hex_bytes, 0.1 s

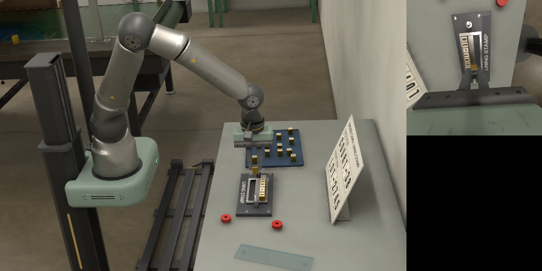R 73 883 1480, 0 100 0, -99 0 12, 15. Base. Camera 977, -4 46 89, 100 9 0

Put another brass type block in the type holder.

8E282A848800800800FFF800800800
